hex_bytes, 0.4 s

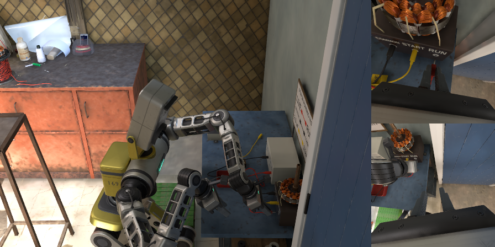R 98 1086 1023, 56 82 13, 22 0 -98, 31. L 283 1255 1166, 59 81 -2, -4 0 -100, 11. Base. Camera 2090, -2 57 82, 100 4 0

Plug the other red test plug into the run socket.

800800800800800800B7B855800841800800800FFF800800800
